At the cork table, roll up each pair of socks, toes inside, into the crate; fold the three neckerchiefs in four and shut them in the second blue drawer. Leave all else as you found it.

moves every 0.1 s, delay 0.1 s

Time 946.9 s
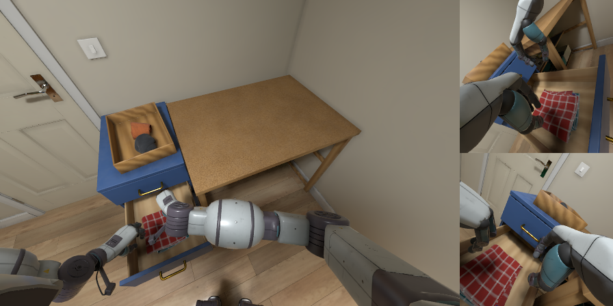C552 R433685322492599512443485581039t521529653i530588655m506588654e569639285 L402698293495599514465512407018t521461653i530422655m506422655e326556245 E503552

R506466500498502499500t500495500i500504500m500504500e500494510 L524500472500514503500t500499500i500502500m500502500
R507465501499502499500t500499500i500501500m500501500e500493510 L524500473500514503500t500498501i500503501m500504501
R508467501499503499500t500496500i500504500m500504500e500493510 L525501474499515504500
R508467502499503499500t501499500i500501500m500501500 L524500476499515504500t500498500i500501500m500501500
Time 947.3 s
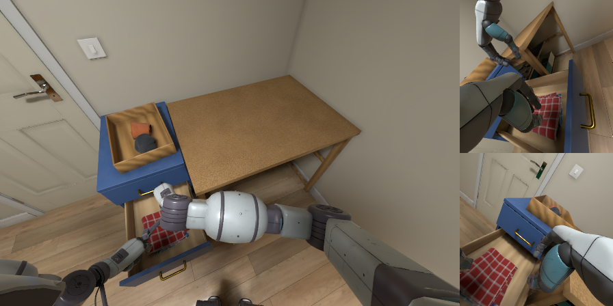C552 R435671322493599510445488583046t521525653i530591655m506591654e569636289 L411698281493599516447509416011t522458653i530426655m506426655e326558245 E503552

R509471503498503499500t501496500i500504500m500504500 L523500477500514503500t501488497i500507498m500504498
R510473505498503499500t500499500i500501500m500501500 L521501477500512502500t500498500i500503500m500503500
R512475509499503499500t500495500i500504500m500504500 L520503478500510502500t500499500i500502500m500502500e503513501
R514476512500504499500t500499500i500501500m500501500 L519505478500509502500t499505502i500498501
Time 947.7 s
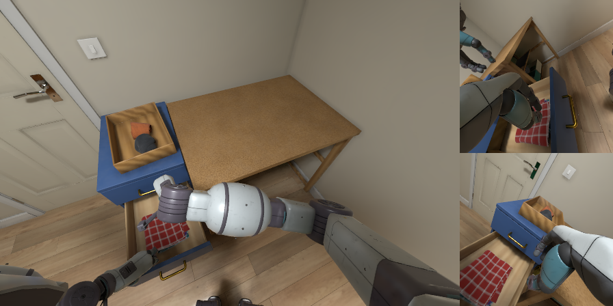C552 R439659324494599508448490585051t521522653i530594655m506594655e570633292 L420698272491598517431506428001t522451652i530431654m506429654e327562247 E503552

R518477516500504499500t500495500i500504500m500504500e509489511 L520507478501509502500t500501500i500501500
R519477519500504500500t500499500i500501500m500501500e512488511 L519510480501509502500t500496499i500503499m500502499
R522478523500504500500t500496500i500504500m500504500 L518512481501509502500t500498500i500503500m500503500
R523481524500504500500t500499500i499501500m500501500 L516514481501508502500t500497500i500504500m500504500
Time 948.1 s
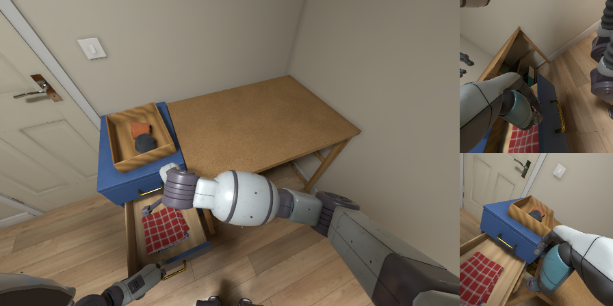C552 R447649330495599509453490588058t521519653i530597655m506597655e573629296 L428702264490597520423505437001t522452652i530432654m506430654e329569249 E503552

R524482524500504499500t500496500i499504500m500504500 L515514483501508502500m500504501e507521504
R525483525500505499500t500499500i500501500m500501500 L512515486501508502500t500497500i500503500m500504500
R524485524500505500500t500496500i500504500m500504500 L509514490501508502500t500497499i500503499m500501499
R524488523500505500500t500499500i500501500m500501500 L507514493501506501500t501489496i500508497m500503498
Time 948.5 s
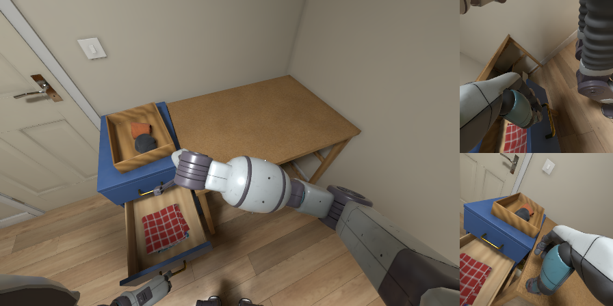C552 R457642341496600509459490591063t521516653i530600655m505600655e580625298 L434708257489597523416504446000t522451653i530434655m506435655e332578252 E503552

R524489522500504500500t500496500i500504500m500504500e517489505 L505514495501504501500t502480492i499514494m500506497
R524490522500504500500t500499500i500501500m500501500 L504515496t501486496i499510497m500504499
R525490522500504500500t500496500i500504500m500504500 L503515497501502501500t501495499i499505499m500500501
R525491522500505500500t500499500i500501500m500501500 L503515497t500501500i500501499m500497501
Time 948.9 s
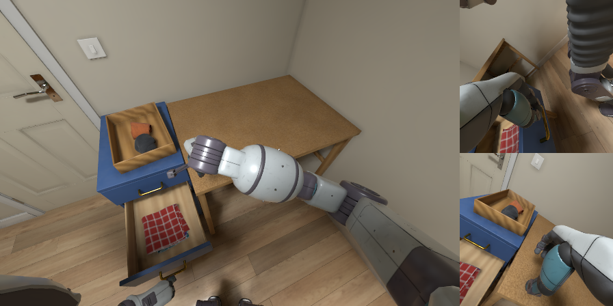C552 R467638349496600509464490593069t521514653i530603655m505603655e586621299 L436713255489596525413503451000t521447652i530435655m506438653e335584253 E503552

R526491522501505500500t500496500i500504500m500504500 L502516497501502500500i501502499m500499500
R526493522501504499500t500499500i500501500m500501500 L502517497m500499500e508513506
R527493523500504499500t500496500i500504500m500504500 L502517498501502501500
R527495523500504500500t500499500i500501500m500501500e517489500 L501517499
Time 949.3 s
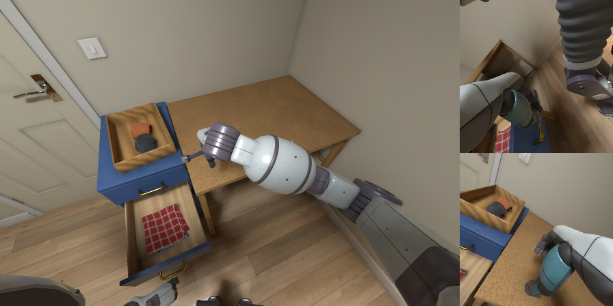C552 R477634358497599510470490595074t521511653i530606655m505606655e593618299 L437720254490596527412504453000t521450652i531435655m506436654e337589255 E503552

R522498518500504500500t500495500i500504500m500504500e515493499 L500515499t501498500
R516499512t501493500i500506500m500506500 L500510500
R507498506500501500500t501490500i500510500m500509500 L500505500501501500500
Rt500491500i500508500m500508500 Li499502499
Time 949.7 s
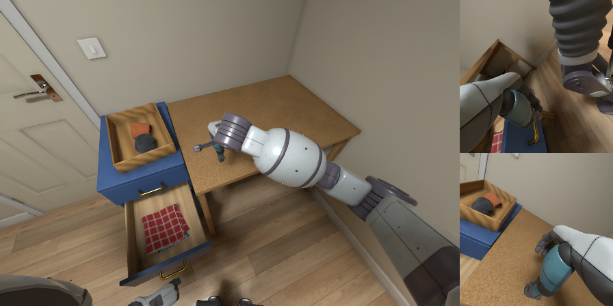C552 R485633365498600510474490596085t521505653i530611655m505611655e599615299 L437725254489596527411503454000t521450653i531435655m506436654e340594256 E503552

L500500500500500500500
Rt500498500
hold
hold
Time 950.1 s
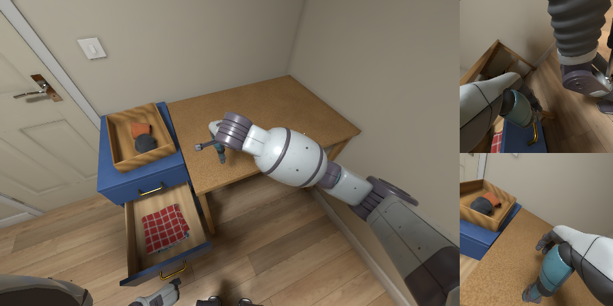C552 R486633365498600509474490596099t521498653i530617655m505617655e599615299 L437726254489595528411503454000t521450653i530435654m506436654e340594256 E503552

L501502500501499499500t501497499
L501505500502497498500
L502508500503495497500
L501511500504494497500
L501512500505494497500
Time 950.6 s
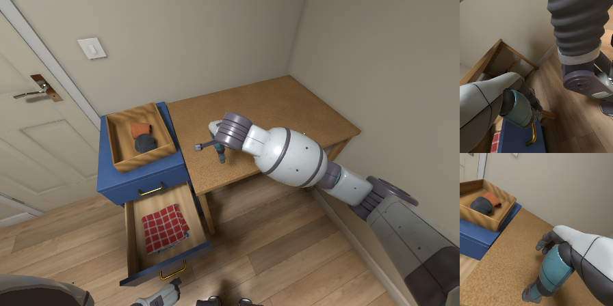C552 R486633365498600509474490596099t521498653i530617655m505617655e599615299 L437727254490595529413506451000t521449652i530435654m506436654e341596256 E503552

L501512499505494497500
L501512500504495497500
L501513501503496498500
L498514503
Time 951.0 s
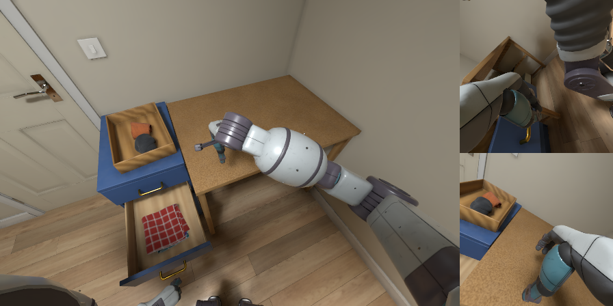C552 R486633365498600509474490596099t521498653i530617655m505617655e599615299 L438732255492594534418513444000t521449652i530435654m506436654e344603253 E503552

L497514506t500498499e506508505
L497512507
L498509506
L497505505t501498500
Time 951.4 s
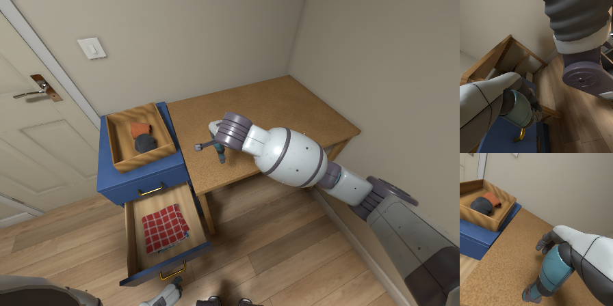C552 R486633365498600509474490596099t521498653i530617655m505617655e599615299 L437737256492593536419515443000t521449652i530435654m506436654e347606254 E503552

L497501506
L496500508
L495500510
L494500514
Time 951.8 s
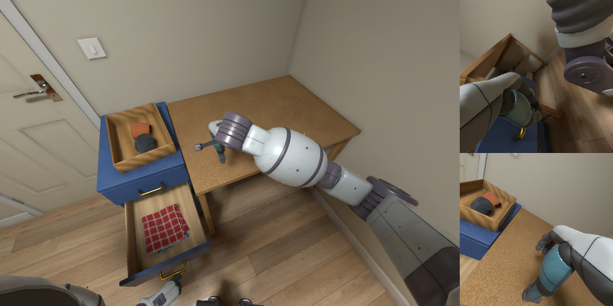C552 R486633365498600509474490596099t521498653i530617655m505617655e599615299 L436738259492593536419515443000t521449653i530435654m506436654e347605255 E503552

L491500520500499500500
L489501525
L488501527e497490509
L486501530
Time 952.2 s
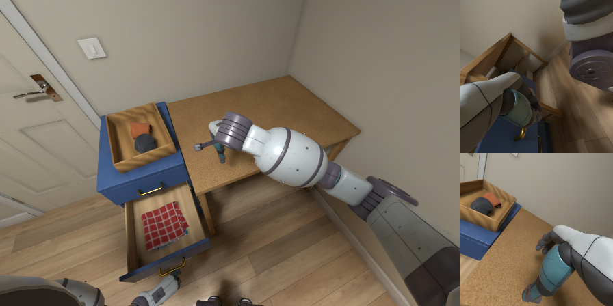C552 R486632365498600510474490596099t521498653i530617655m505617655e599614299 L434738264492593535419515443000t521449653i530435654m506437653e345603256 E503552

L485501532
L484501533
L485501533
L485501533e497490509
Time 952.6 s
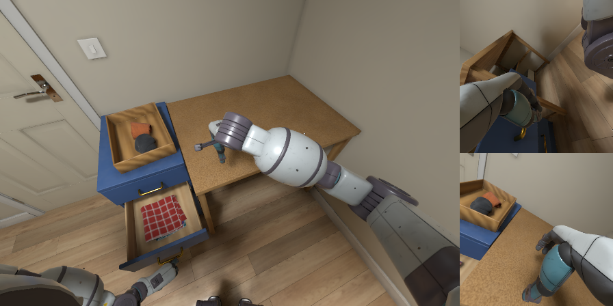C552 R485633365498600509474490596099t521498653i530617655m505617655e599615299 L429738275492593535419515444000t521449653i530435654m506437653e344599259 E503552

L484501533
L484501534
L484501534
L484501534
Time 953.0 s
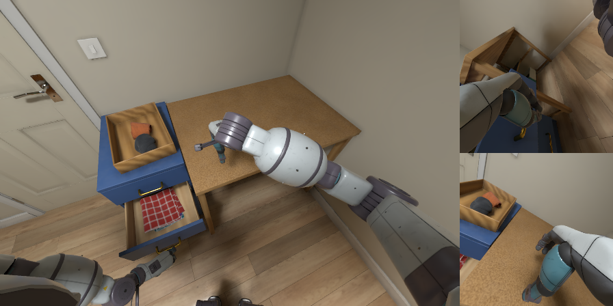C552 R486633365498600510474490596099t521498653i530617655m505617655e599615299 L425738286493593535419515444000t521449653i530435654m506437653e342596262 E503552

L483501533e499492508
L484501533e500493509
L484502534e500494508
L484502533e499495507
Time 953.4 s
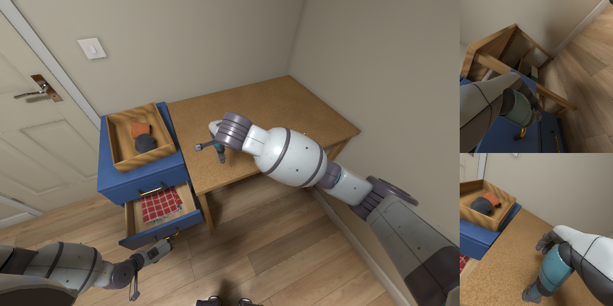C552 R486633365498600510474490596099t521498653i530617655m505617655e599615299 L420739298493593536419515444000t521449653i530435654m506436653e342593265 E503552

L483501533e500495507
L484501533
L483501534
L484501533
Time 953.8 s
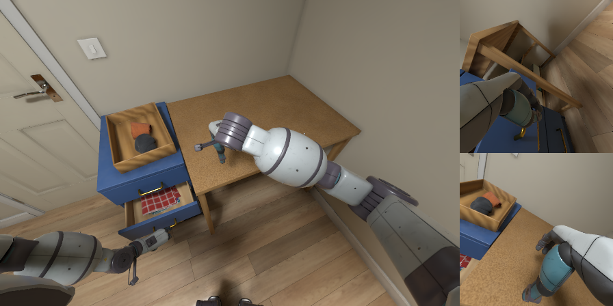C552 R486633365498600510474490596099t521498653i530617655m505617655e599614299 L415739309493593536419515444000t521449653i530435654m506436653e342591267 E503552

L484501533
L484501532
L485501529e502498509
L487501525e502498509
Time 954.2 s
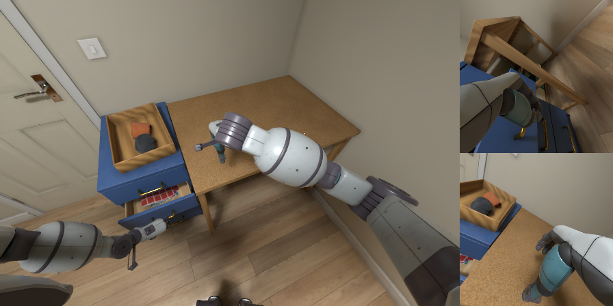C552 R486633365498600510474490596099t521498653i530617655m505617655e599615299 L410739321493593536419515444000t521449653i530435654m506436653e342590269 E503552

L489501524
L489501521
L490501519
L491501516
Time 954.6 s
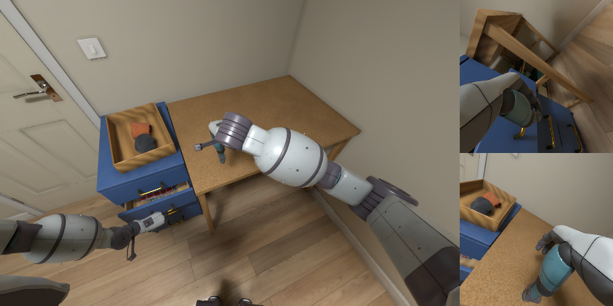C552 R486633365498600510474490596099t521498653i530617655m505617655e599615299 L406738328493593536419515444000t521449653i530435654m506436653e343589271 E503552

L492501514
L494501511
hold
hold
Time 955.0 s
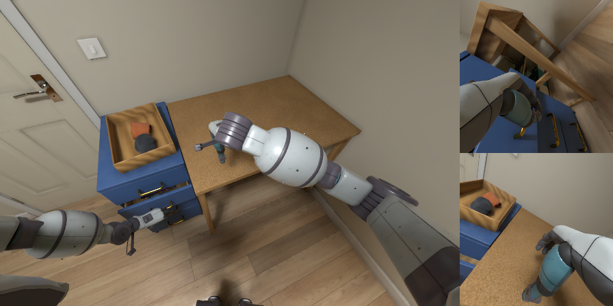C552 R486633365498600509474490596099t521498653i530617655m505617655e599615299 L405738332493593536419515444000t521449653i530435654m506436653e343589272 E503552

hold
L496500504
L496500506
L495501508
L494501510
L494501510
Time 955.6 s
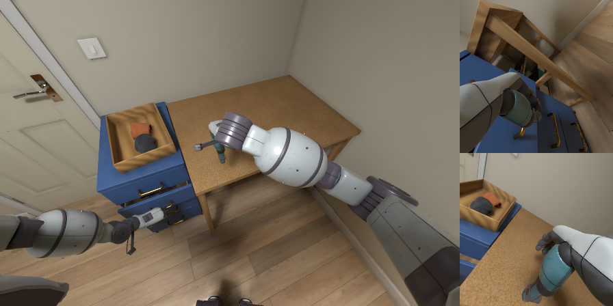C552 R486633365498600509474490596099t521498653i530617655m505617655e599615299 L404738333493593536419515444000t521449653i530435654m506436653e343589273 E503552

L494501509
L494501509
L494500509
L494500509
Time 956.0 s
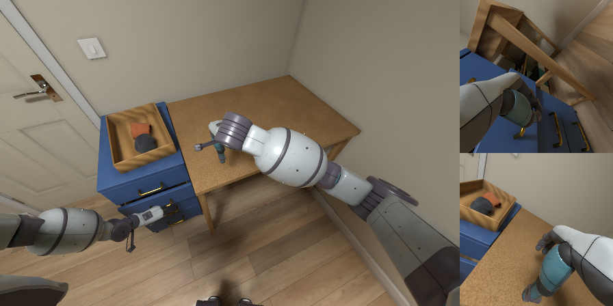C552 R485633365498600510474490596099t521498653i530617655m505617655e599615299 L403738335493593536419515444000t521449653i530435654m506436653e344589273 E503552

L495501509
L494501509
L494500509
L494500509
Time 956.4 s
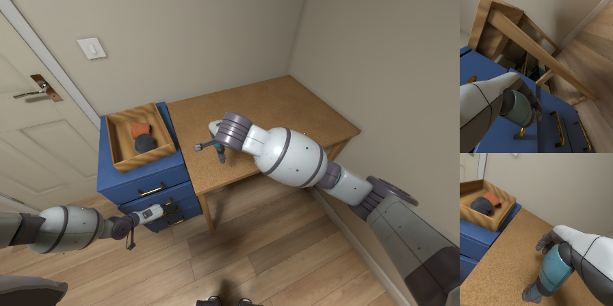C552 R486633365498600510474490596099t521498653i530617655m505617655e599615299 L402738337493593536419515444000t521449653i530435654m506436653e344589274 E503552

L494501510
L494501510
L494500509t501497499i500503499
L495500509
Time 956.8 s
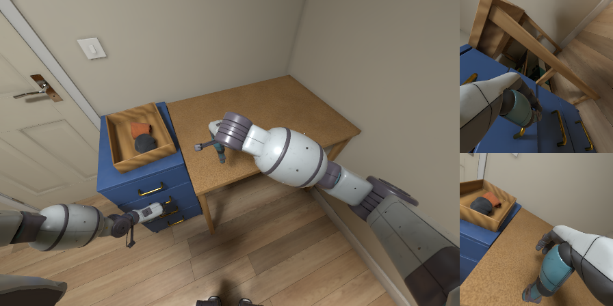C552 R486633365498600510474490596099t521498653i530617655m505617655e599615299 L401738340493593536419515444000t521449653i530435654m506436654e344589275 E503552

L495501509t501498499
L494501509
L494501509i500503500
L494500510e503498506
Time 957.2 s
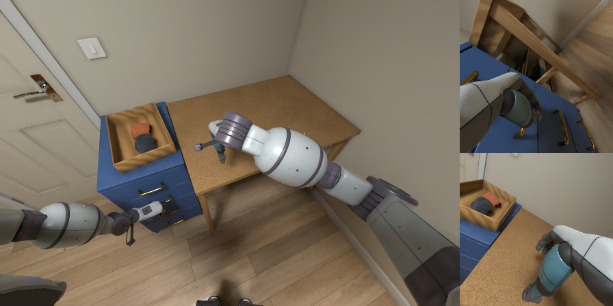C552 R486633365498600510474490596099t521498653i530617655m505617655e599615299 L401738342493593536419515444000t521449652i530435654m506436653e345589275 E503552

L500501500500500500500
L499501500500499500500
hold
Lt501497500
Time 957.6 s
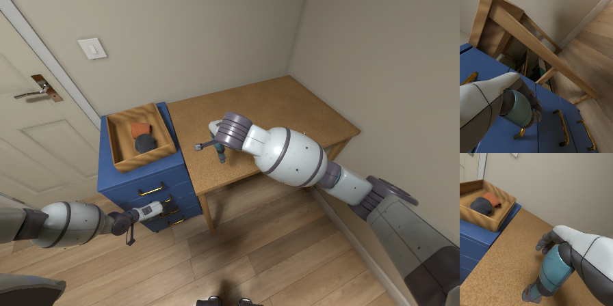C552 R486633365498600510474490596099t521498653i530617655m505617655e599615299 L401739342493593536418515445000t521450653i530436655m506436653e345589276 E503552

hold
hold
L499499500
Rt500499500i500501500m501502500 L502499493500498500500t501498499i499502499
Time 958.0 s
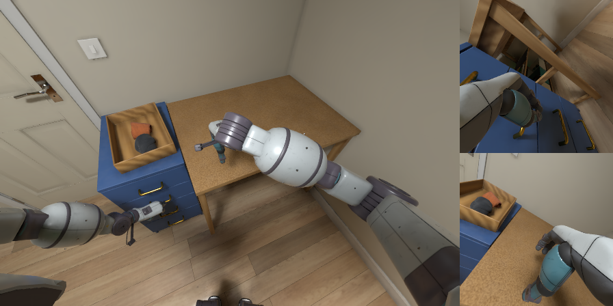C552 R486633365498600509474490596099t521498653i530617655m505617655e599615299 L401739342493593536419515444000t521450653i530435655m506436653e345589276 E503552

Ri500502500 L506498485t501499500i499500499m500498501
Rt500497500i500503500m500503500 L511496476t500504500i500491501m500494501
Rt500499500i500501500m500501500 L513494472t500502500i500497500m500497501
Rt500497500i500502500m500502500 L511493472499499499500t501505500i500496500m500495500
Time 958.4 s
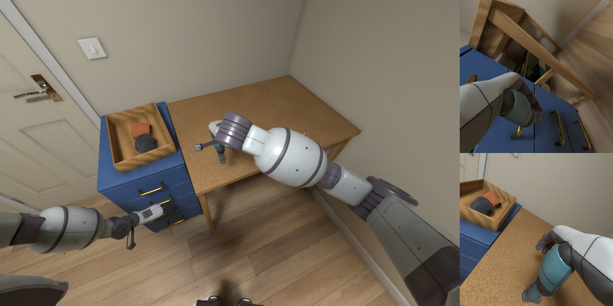C552 R486633365498600509474490596102t521497653i530619655m506619655e599615299 L403738336492593536420515443000t521450653i530433655m506434654e344589273 E503552

Rt500499500 L510492474498497498500t501502500i500501499m500499500
Rt500498500i500502500m500503500 L506489477498496498500t501504500i500497499m500495500
Rm500502500 L503488477498495498500t500501500i500499500m500498500
Rt500498500i500502500m500502500 L500487478498494498500t500504500i500495500m500495500
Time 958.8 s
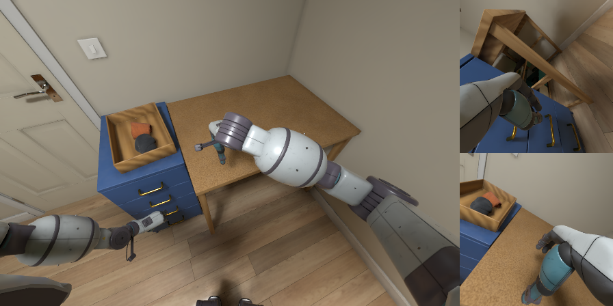C552 R486633365498600509474490596106t521494653i530622655m506621655e599615299 L407735325492594533422515439004t522454653i530430654m506430654e340587268 E503552

L498485478498494497500t500502500i500498500m500499500
Rt500498500i500502500m500502500 L497484477497495497500t500505500i500495500m500496500
L494483477497495498500t500502500i500499500m500499500
Rt500498500i500501500m500502500 L494483478498495498500t500504500i500496500m500496500
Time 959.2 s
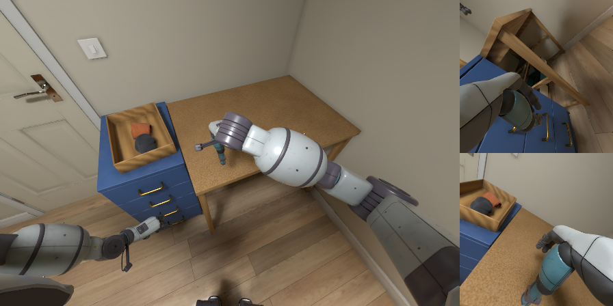C552 R486633365498600509474490596111t521492653i530624655m506623655e599615299 L406729316493595530427515433011t521458653i530426654m506426654e336582262 E503552

Ri500501500 L493483479498495498500t500501500i500499500m500498500e490483488
Ri500502500m500502500 L493482480498494498500t500505500i500495500m500495500e490481489
Rt500499500 L492482481498494497500t500502500i500498500m500499500
Rm500502500 L491481480498494497500t500505500i500495500m500496500
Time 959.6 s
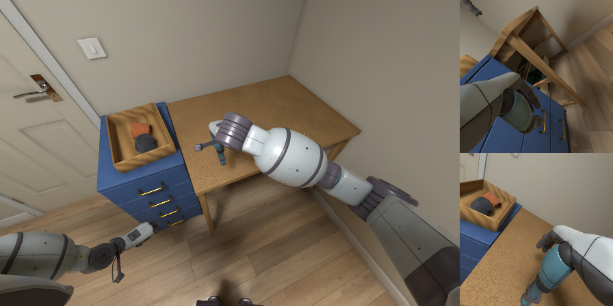C552 R486633365498600509474490596115t521490653i530626655m506625655e599615299 L403722306493596526433515427017t521461653i530423654m506423654e332574256 E503552

Rt500499500i500501500m500502500 L490480480498494497500t500502500i500499500m500499500
Rt501499500 L490479480498493497500t500505500i500496500m500495500
Rt501498500m500502500 L488478481498493497500t500501500i500499500m500498500
Ri500502500 L487478481498493497500t500504500i500495500m500495500
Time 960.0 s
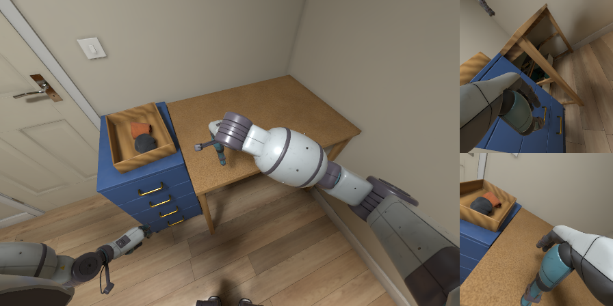C552 R486633365498600509474490596117t521489653i530626655m506627655e599615299 L399713298495597523441515421025t521465653i530420654m506419654e328566249 E503552

Ri500503499m500502500 L485477481498493497500t500501500i500498500m500499500
Rt500499500 L484476481498493497500t500505500i500495500m500496500
Rt499500500i500501500m500500499 L484475482498494497500t500502500i500499500m500499500
Rt500499500i500501500m500501500 L486480485498495498500t500505500i500496500m500496500
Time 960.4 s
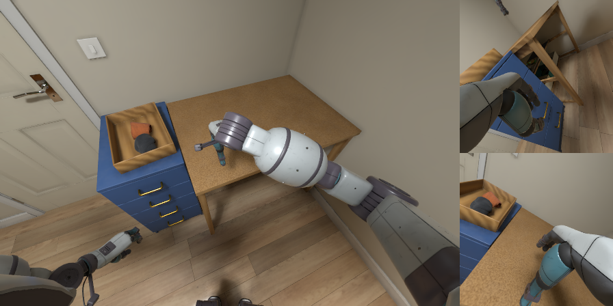C552 R486633365498600509474490596119t522487652i530629654m506629655e599615299 L393704290497598519450515415032t521468653i530416654m506416654e325556241 E503552

Rt500499500m500501500 L490486489498496499500t500507500i500494500m500493500
L495493495499498499500t501510500i500490500m500490500
Lt501511500i500489500m500489500
Lt500511500i500489500m500489500
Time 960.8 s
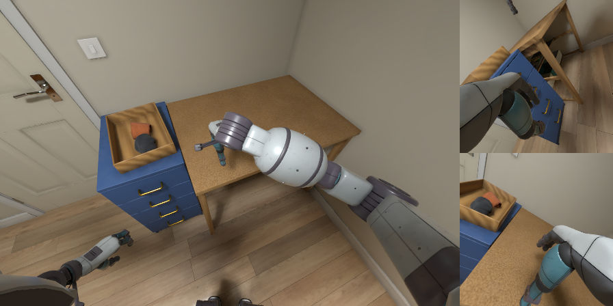C552 R486633365498600509474490596119t522487652i530630654m506630655e599615299 L389698285498599517455514412046t521475653i530409654m506409654e324548236 E503552

Lt500512500i500489500m500489500
Lt500512500i500489500m500489500
Lt500512500i500488500m500489500
Lt500512500i500489500m500488500
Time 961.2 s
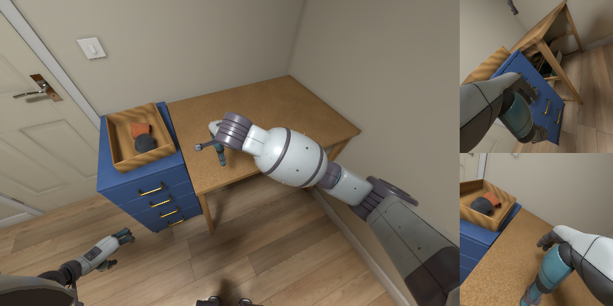C552 R486633365498600509474490596119t522486652i530630653m506630655e599615299 L389698285498599517455514412074t521489653i530395655m506395655e324548236 E503552

Lt500512500i500489500m500488500
Lt500511500i500491500m500488500
Lt500509500i500489500m500489500
Lt500510499m500490500
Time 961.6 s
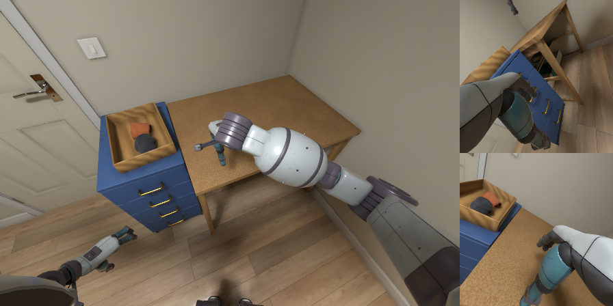C552 R486633365498600509474490596119t522486652i530630653m506630655e599615299 L389698285498599517455514412103t521504653i530381655m505380655e324548236 E503552

hold
Li500497499
hold
hold
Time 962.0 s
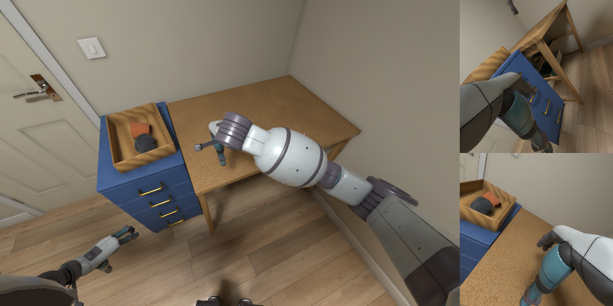C552 R486633365498600509474490596119t522486652i530630653m506630655e599615299 L389698286498599517455514412119t521513652i530373654m505371655e324548236 E503552

hold
hold
hold
hold
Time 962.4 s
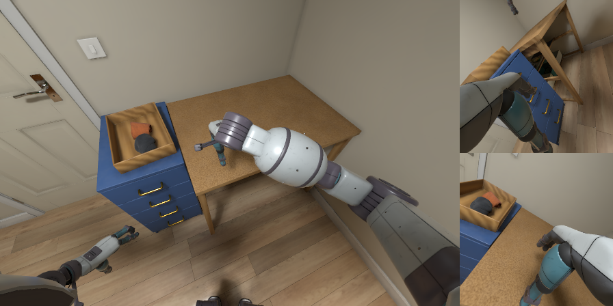C552 R486633365498600509474490596119t522486652i530630653m506630655e599615299 L389698286498599517455514412119t521514652i530372654m505370655e324548236 E503552

hold
hold
hold
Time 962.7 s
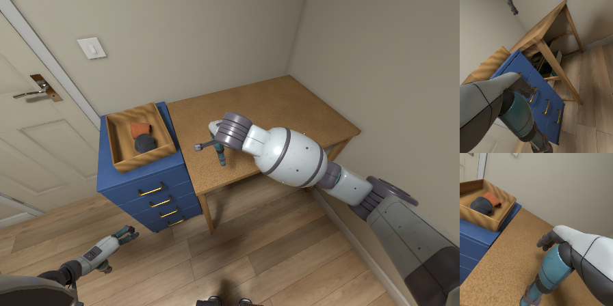C552 R486633365498600509474490596119t522486652i530630653m506630655e599615299 L389698286498599517455514412119t521514652i530372654m505370655e324548236 E503552

hold
hold
hold
hold
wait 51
done
